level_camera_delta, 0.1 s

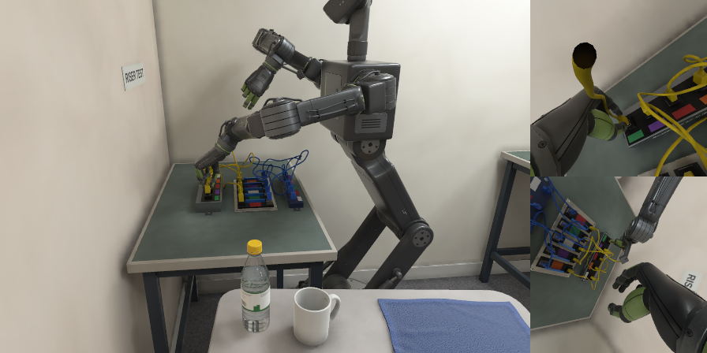R -55 207 1337, -45 70 56, -41 40 -82, 29, tips 15 25 125, 24 68 126, 6 69 126, -10 40 66, -21 39 60. L -203 459 1148, -1 100 1, 99 1 11, 3, tips 15 -35 125, 15 -62 126, 7 -45 63, -11 -43 56, -22 -42 51. Base. Camera 553, 0 35 94, 100 1 0

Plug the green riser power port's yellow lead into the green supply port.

R500500500500500500501t500500500i500500500r500500500l500500500 L500505499500500500497t501488496i502513496m500500500r500500500l501500500 B500500500
